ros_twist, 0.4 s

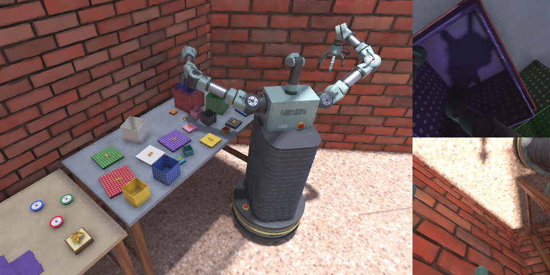R 399 -419 1126, 0 0 -100, 0 100 0, 142, tips 0 -82 147, 71 41 147, -71 41 147. L 490 542 994, 5 -5 -100, 69 -72 8, 103, tips 0 -34 130, 63 -36 150, -63 -36 150. Base. Camera -1245 589 1936, 76 -6 -64, -9 -100 -1

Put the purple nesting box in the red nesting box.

right_twist: {linear: {x: 0.000, y: 0.000, z: 0.000}, angular: {x: 0.00, y: 0.00, z: 0.00}}
right_gripper: {position: 0.142}
right_thumb: {thumb_x: 0.000, thumb_y: 0.000, thumb_z: 0.000}
right_index: {index_x: 0.000, index_y: 0.000, index_z: 0.000}
right_middle: {middle_x: 0.000, middle_y: 0.000, middle_z: 0.000}
left_twist: {linear: {x: 0.000, y: 0.001, z: -0.042}, angular: {x: 0.00, y: 0.00, z: 0.00}}
left_gripper: {position: 0.125}
left_thumb: {thumb_x: 0.000, thumb_y: 0.000, thumb_z: 0.000}
left_index: {index_x: 0.000, index_y: 0.000, index_z: 0.000}
left_middle: {middle_x: 0.000, middle_y: 0.000, middle_z: 0.000}
cmd_vel: {linear: {x: 0.000, y: 0.000}, angular: {z: 0.000}}
